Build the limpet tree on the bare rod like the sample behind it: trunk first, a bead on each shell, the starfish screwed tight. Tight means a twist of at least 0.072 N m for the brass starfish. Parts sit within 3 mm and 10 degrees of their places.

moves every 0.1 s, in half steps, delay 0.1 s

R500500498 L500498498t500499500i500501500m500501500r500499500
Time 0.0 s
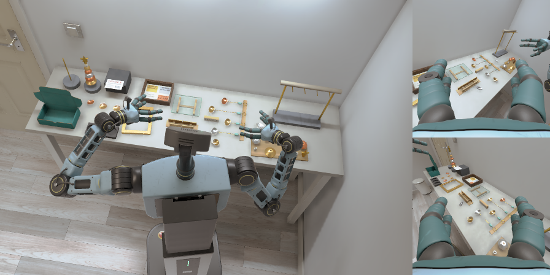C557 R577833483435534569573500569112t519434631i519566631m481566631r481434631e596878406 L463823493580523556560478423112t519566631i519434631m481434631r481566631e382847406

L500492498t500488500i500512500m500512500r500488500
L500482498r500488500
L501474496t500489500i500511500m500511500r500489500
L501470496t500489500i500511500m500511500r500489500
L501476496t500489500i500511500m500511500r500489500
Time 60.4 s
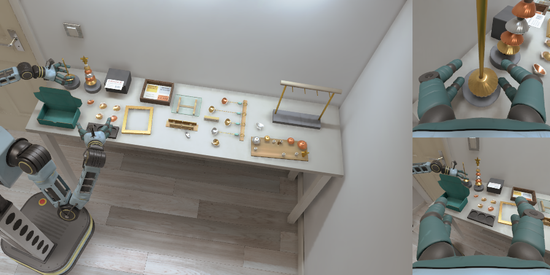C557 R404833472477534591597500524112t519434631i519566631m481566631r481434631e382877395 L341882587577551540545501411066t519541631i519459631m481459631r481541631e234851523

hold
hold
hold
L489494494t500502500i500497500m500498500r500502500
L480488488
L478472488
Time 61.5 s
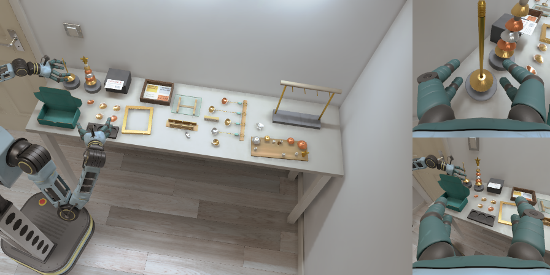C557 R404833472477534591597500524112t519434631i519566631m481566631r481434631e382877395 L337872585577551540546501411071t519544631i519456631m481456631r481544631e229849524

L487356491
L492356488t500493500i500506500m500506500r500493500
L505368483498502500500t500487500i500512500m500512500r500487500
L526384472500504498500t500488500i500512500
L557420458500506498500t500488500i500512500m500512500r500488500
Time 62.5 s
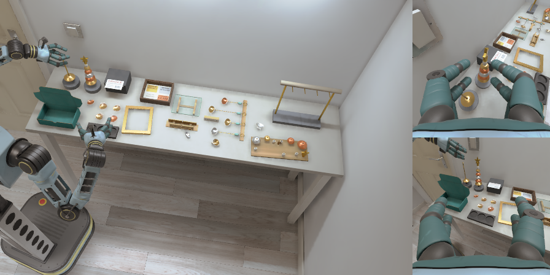C557 R404833472477534591597500524112t519434631i519566631m481566631r481434631e382877395 L352836574579550536541500409034t519524631i519474631m481474631r481525631e241835531

L622520428500510498500t500493499i500510498m500510498r500491498
L624522429500510498500t500499500i500501500m500502500r500499500
L624522429500508498500t500496499i500507499m500507499r500493499
L624522431500508498500t500503501i500497502m500497502r500503502
L617520431500508498500t500502501i500497501m500497501e602494471
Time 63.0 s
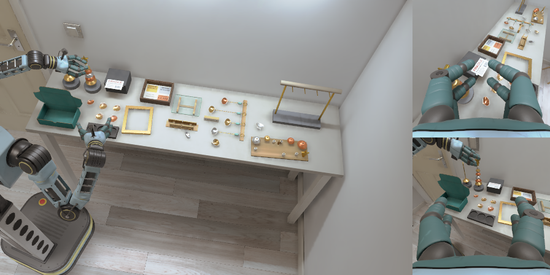C557 R404833472477534591597500524112t519434631i519566631m481566631r481434631e382877395 L377840560581550530535499406021t519519630i519482630m481482630r481519630e260836530

L608518436500508498500i500496501e596490468
L588514446500508498500e577490470
L565512460
L538506475
hold
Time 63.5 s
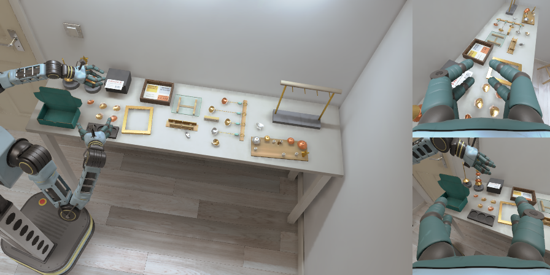C557 R404833472477534591597500524112t519434631i519566631m481566631r481434631e382878395 L398844548583549526530499405025t519521631i519479631m481479631r481521631e279835524

hold
hold
hold
B500499500
B499492499
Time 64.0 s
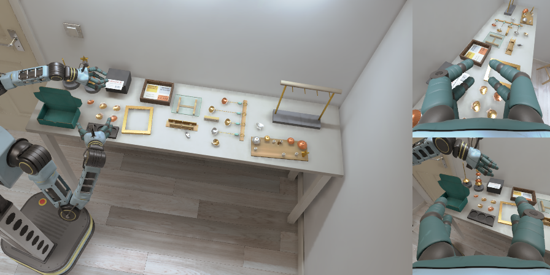C557 R404833472477534591597500524112t519434631i519566631m481566631r481434631e382878395 L400844547583549526530499405025t519521631i519479631m481479631r481521631e280835523

B499479497
B498465494
B497456492
B496453492
B497456493
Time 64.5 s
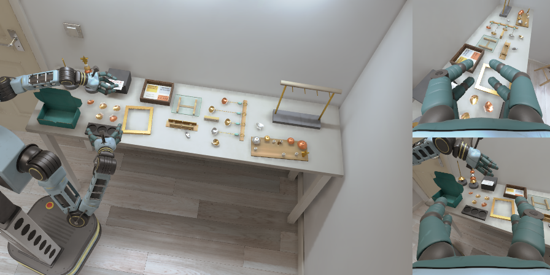C557 R419833463479534592597500522112t519434631i519566631m481566631r481434631e393878388 L416844539584549524528499404026t519521631i519479631m481479631r481521631e293835518

B497464494
B498478496
B500491498
B502497499
L493498503 B504494499
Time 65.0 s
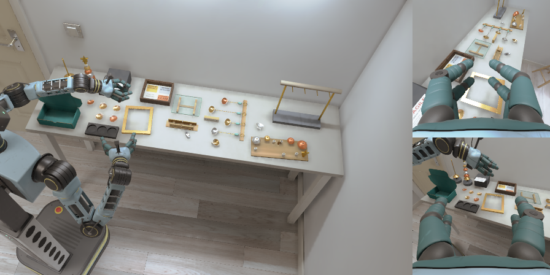C557 R431833455480534592598500521112t519434631i519566631m481566631r481434631e407878379 L430844531584549523527499404026t519521631i519479631m481479631r481521631e308835511

B506488498
B509481496
B512476495
B514472495
B516468494
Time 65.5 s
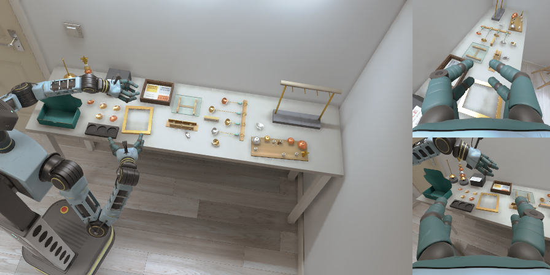C557 R442833454482534592598500520112t519434631i519566631m481566631r481434631e415878379 L441844530584549522526499403026t519521631i519479631m481479631r481521631e319835511

B518463493
B520459492
B522455491
B524452490
B526449490
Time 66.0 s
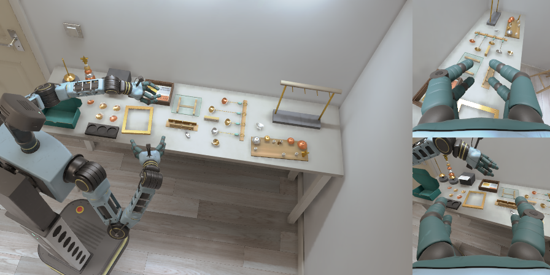C557 R470833451485534593599500516112t519434631i519566631m481566631r481434631e442878376 L472844527585549519522499403026t519521631i519479631m481479631r481521631e350835512

B527446490
B528443489
B529440488
B530438488
B531437488
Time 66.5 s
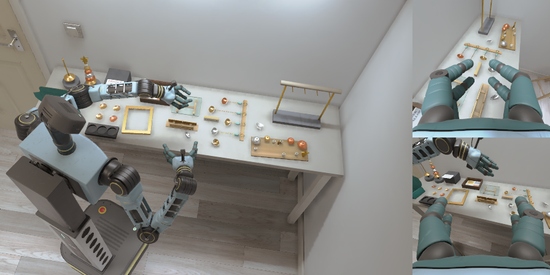C557 R506833446488534593599500512112t519434631i519566631m481566631r481434631e475878372 L511844521586549516518499402026t519521631i519479631m481479631r481521631e389835512

B531436487
B532435487
B532434487
B532434487
B532435487
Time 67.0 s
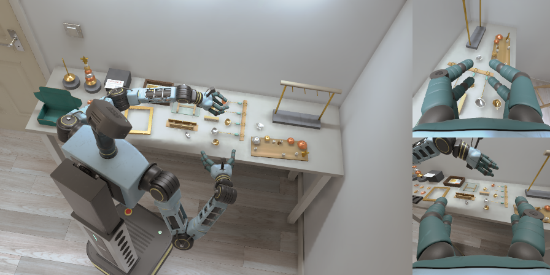C557 R542833439492534594600500508112t519434631i519566631m481566631r481434631e504878367 L550844514586549512514499401026t519521631i519479631m481479631r481521631e424835510

B532436488
B531437488
B530439488
B529441488
B528443489
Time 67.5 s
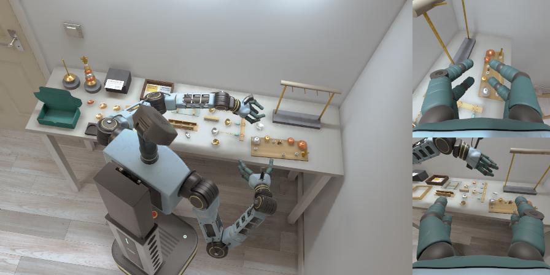C557 R580833429497534594600500503112t519434631i519566631m481566631r481434631e540878360 L592844504587549508510499400026t519521631i519479631m481479631r481521631e466835506

B527445489
B526448490
B524451491
B522455492
B520459492
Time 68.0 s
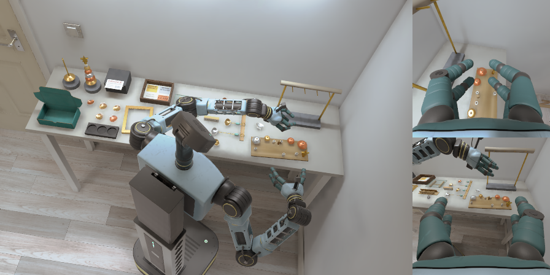C557 R612833420500534594600500500112t519434631i519566631m481566631r481434631e570878352 L627844495587549505506499400026t519521631i519479631m481479631r481521631e501835501

B518464492
B516468493
B514472495
B512477496
B509482496
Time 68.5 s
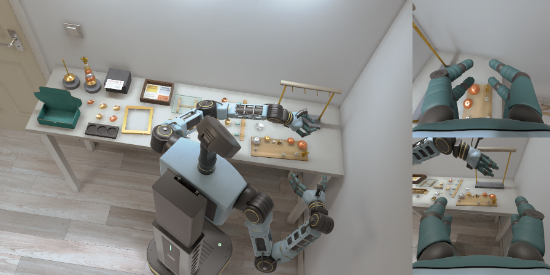C557 R632833414503534594600500497112t519434631i519566631m481566631r481434631e589878346 L649844488587549503503499400026t519521631i519479631m481479631r481521631e525835497

B507487497
B504492499
hold
hold
hold
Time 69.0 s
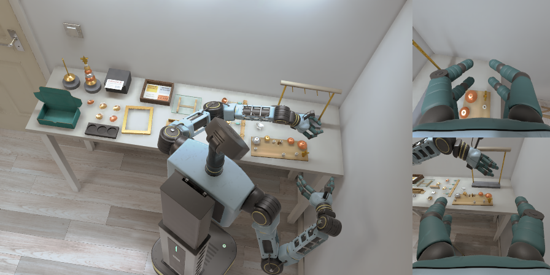C557 R637833412503534594600500497112t519434631i519566631m481566631r481434631e595878344 L654844486587549502503499400026t519521631i519479631m481479631r481521631e532835496

hold
hold
L495516497
L489536496
L479570492
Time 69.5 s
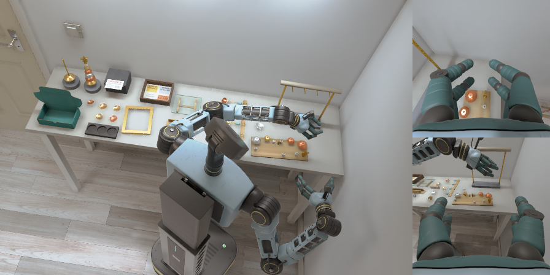C557 R638833412503534594600500497112t519434631i519566631m481566631r481434631e595878344 L654845486587549502503499400026t519521631i519479631m481479631r481521631e532835496

L474600489
L469626484e468566498
L467638481502500500500e465570493
L467632481e467566489
L469620482e472560486
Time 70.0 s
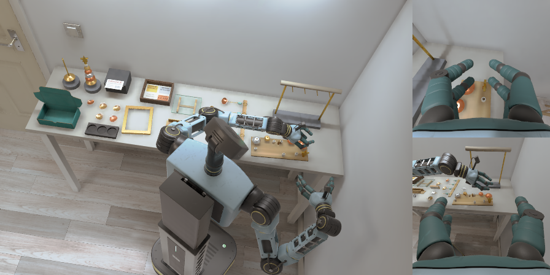C557 R637833412503534594600500497112t519434631i519566631m481566631r481434631e595877344 L650866484587549502503500400026t519521631i519479631m481479631r481521631e527846496

L474598487
L480576490
L485548493
hold
hold
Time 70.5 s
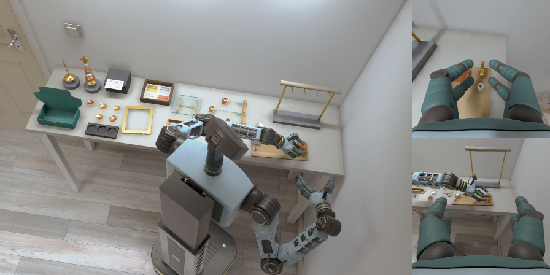C557 R637833412503534594600500497112t519434631i519566631m481566631r481434631e596878344 L646883481587549503503500400026t519521631i519479631m481479631r481521631e522855493

hold
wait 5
L498496502
hold
hold
hold
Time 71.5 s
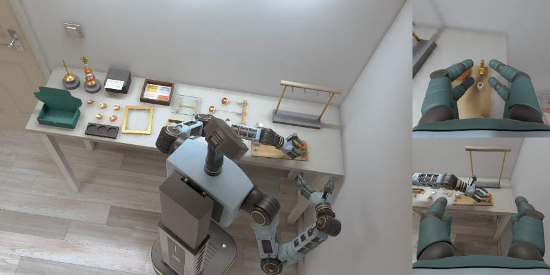C557 R637833412503534594600500497112t519434631i519566631m481566631r481434631e596878344 L646883482587549503503500400026t519521631i519479631m481479631r481521631e522856493

hold
L498510502
L498522502
L498530502500498500500
L498532500
L498530500
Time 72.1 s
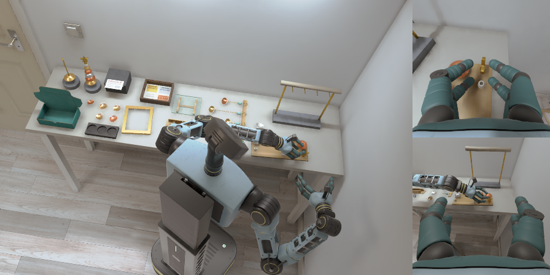C557 R637833412503534594600500497112t519434631i519566631m481566631r481434631e596878344 L646887482587549503503500400026t519521631i519479631m481479631r481521631e522857492

L496528499
hold
hold
L498502500
Lt500495500i500505500m500505500r500494500
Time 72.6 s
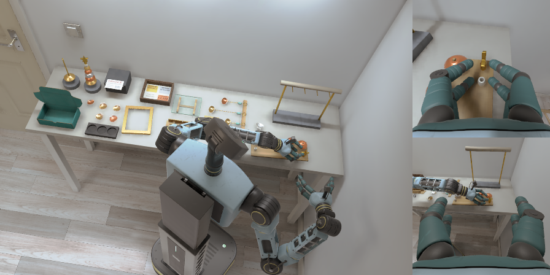C557 R637833412503534594600500497112t519434631i519566631m481566631r481434631e596878344 L646891482587549503504500400026t519521631i519479631m481479631r481521631e522859491

hold
Lt500494500m500505500r500494500
Lt500498500i500501500m500502500r500498500
Lt500495498i500506498m500507498r500493497
Lt500499500i500502500m500502500r500499500
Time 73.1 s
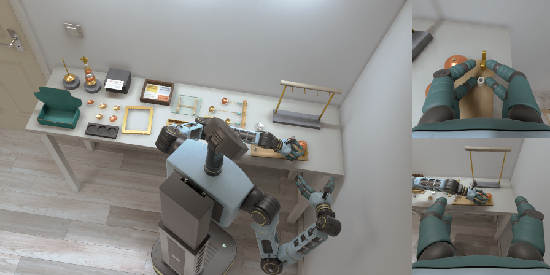C557 R637833412503534594600500497112t519434631i519566631m481566631r481434631e596878344 L646891482587549503504500400014t519514631i519484631m481485631r481515631e522859491

hold
hold
hold
Lr500499500
hold
Lm500501500
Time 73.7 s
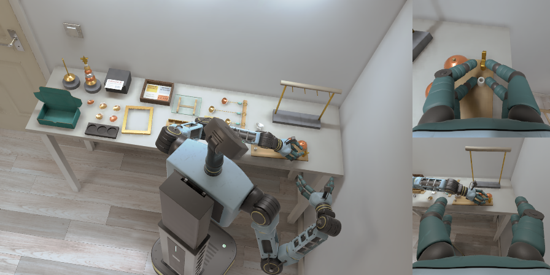C557 R637833412503534594600500497112t519434631i519566631m481566631r481434631e596878344 L646891482587549503504500400012t519514631i519485631m481485631r481515632e522859491

Lr500498499
Lt500499500
L496488499t500496499i500505499m500506498r500493498
L496476499t500492497i500511496m500512495r500488495
L493454503t500490496i500515494m500517493r500483493e500478518
L488434510t500502501i500499501m500502500r500499500
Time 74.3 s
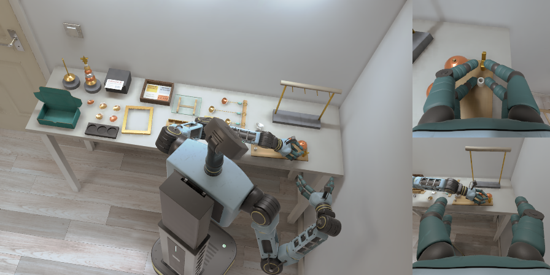C557 R637833412503534594600500497112t519434631i519566631m481566631r481434631e596878344 L646889482587549503504500400001t519508629i519492629m481487631r481513631e522858492

L475412524500498500500
L462396539i500494503
L450388549500496500500m500503500
L444384556500494500500r500498500e458452557
L439386559m500504499
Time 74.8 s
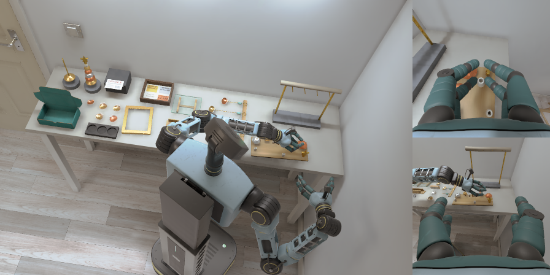C557 R637833412503534594600500497112t519434631i519566631m481566631r481434631e595877344 L641874487587549504505500400007t519512631i519489631m481486632r481514631e518853498

L439384561500494500500r500497500
L439384561500494500500r500496499
L439382561500494500500m500504499
L439384561500494500500m500504498e456442538
L439384563r500495498e457442534
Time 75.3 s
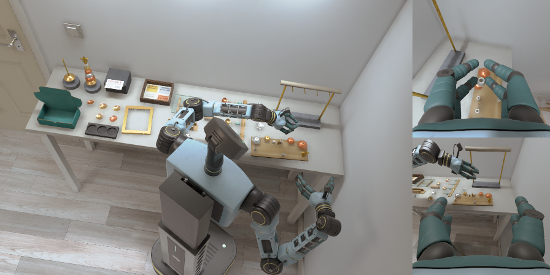C557 R637833412503534594600500497112t519434631i519566631m481566631r481434631e596878344 L630852499587549508509500400008t519512631i519488631m481487632r481514632e509843508

L437384563500494500500m500505498e457442530
L437384561500494500500
L440390557500494500500r500495498
L444398554
L455416544500496500500m500505498r500494498
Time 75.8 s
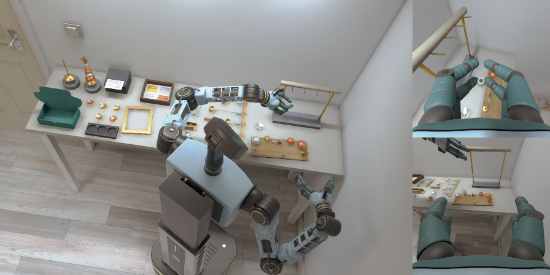C557 R637833412503534594600500497112t519434631i519566631m481566631r481434631e595878344 L617828512586549512513500401008t519512631i519488631m481487631r481513632e500831514

L467436534
L480460520m500506498
Lr500494497
hold
hold
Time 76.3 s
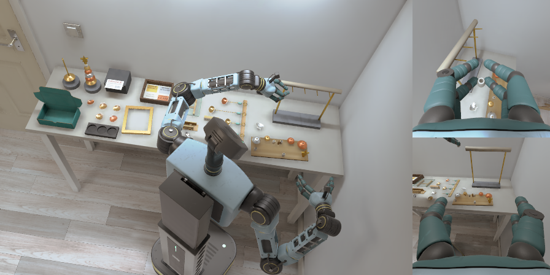C557 R637833412503534594600500497112t519434631i519566631m481566631r481434631e595878344 L612818518586550513515500401008t519512631i519488631m481487631r481513631e498827515

Lr500493498
hold
Lm500507498
hold
L496500497
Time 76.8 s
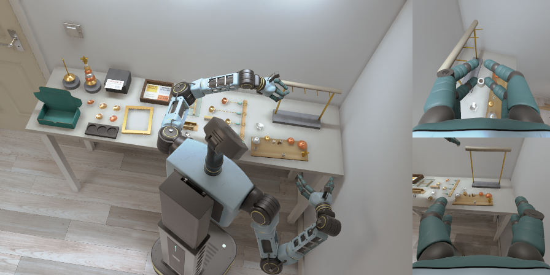C557 R637833412503534594600500497112t519434631i519566631m481566631r481434631e595878344 L612818518586550513515500401008t519512631i519488631m481487631r481513631e498827515

hold
hold
Lm500507497
Lr500492497
Lm500508497
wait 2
B499501500
B498505501
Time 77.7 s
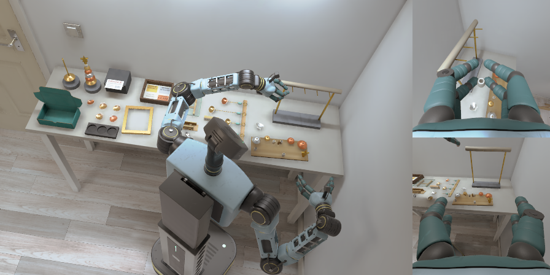C557 R637833412503534594600500497112t519434631i519566631m481566631r481434631e595878344 L612818517586550513515500401008t519512631i519488631m481487631r481513631e498828515

B495510502
Lr500491497 B492515503
Lm500508497 B490520504
B487526505
Lr500491496 B485531505
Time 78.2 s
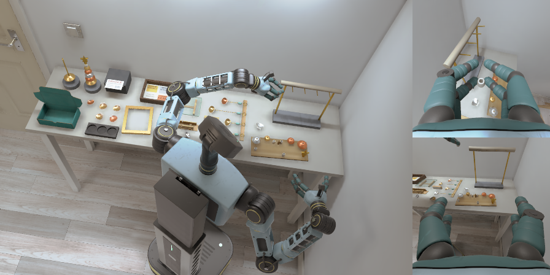C557 R631833414502534594600500497112t519434631i519566631m481566631r481434631e589878346 L605818519586550514516500401008t519512631i519488631m481487631r481513631e490828516

B482535506
B480539508
Lm500509497 B478544509
B476548509
B474551509
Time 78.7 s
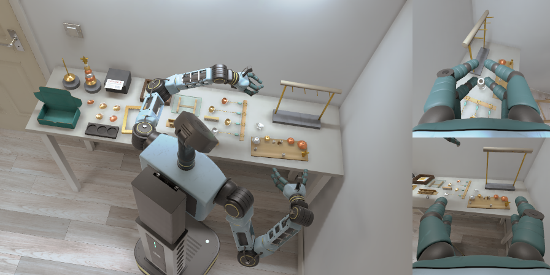C557 R606833422500534594600500500112t519434631i519566631m481566631r481434631e564878354 L577818526585550516519500402008t519512631i519488631m481487631r481512631e459828521

B473554510
B471557511
B470560511
Lr500491497 B468562512
Lm500510496 B467564512
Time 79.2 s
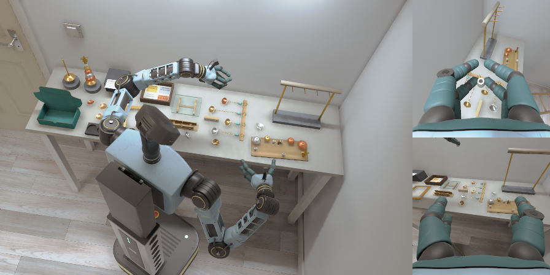C557 R572833432496534594600500504112t519434631i519566631m481566631r481434631e531878362 L538818535585550519522500403008t519512631i519488631m481487631r481512631e420828524

B467565512
B467566512
L498500500 B466567513
B466567513
B466567513
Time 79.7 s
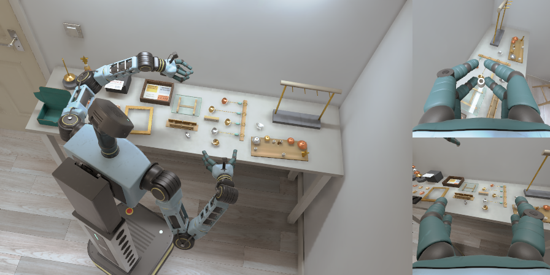C557 R535833441492534594600500508112t519434631i519566631m481566631r481434631e501878368 L498818542584550523526500404008t519512631i519488631m481488631r481513631e384828527

B466566512
Lm500510496 B467565512
Lr500490496 B468563512
B469561512
B470559511
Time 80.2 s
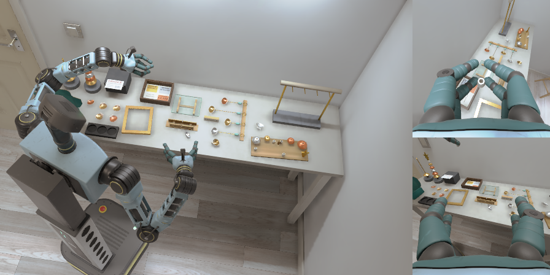C557 R494833448488534593599500513112t519434631i519566631m481566631r481434631e464878375 L452818548583549527531500405008t519512631i519488631m481488631r481513631e340828527

B471557510
B472554510
B474550510
B477546509
B479542508
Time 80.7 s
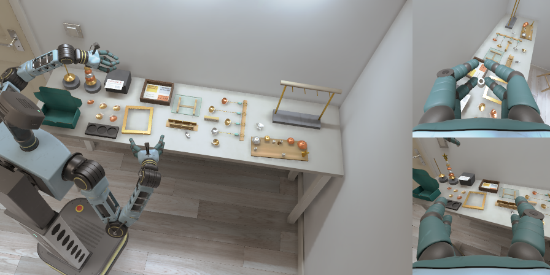C557 R456833454484534593599500517112t519434631i519566631m481566631r481434631e427878379 L410818551582549530535500406008t519512631i519488631m481488631r481513631e296828526

Lr500489496 B481538507
B483534506
B486530505
Lm500511496 B488524505
B490519504
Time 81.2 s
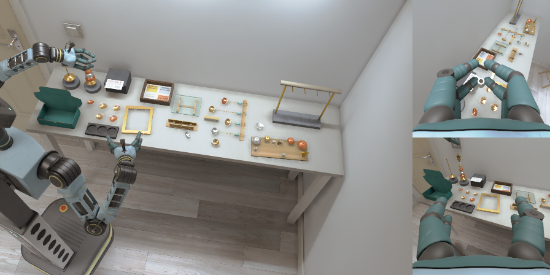C557 R436833456482534592598500519112t519434631i519566631m481566631r481434631e411878380 L387818553581549532537500407008t519512631i519488631m481488631r481512631e277828525

B493514503
B496509501
B498504500
B500510501
B502524504
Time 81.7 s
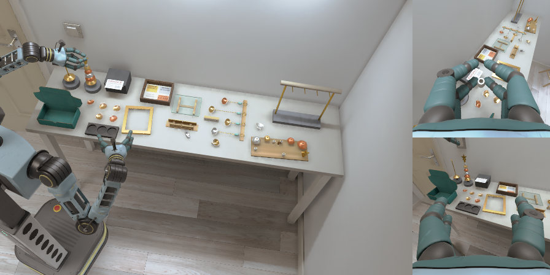C557 R428833457481534592598500520112t519434631i519566631m481566631r481434631e404878381 L379818553581549533538500407008t519512631i519488631m481488631r481512631e269828524

B503539507
B503549508
B503551508
B503546507
B502534506
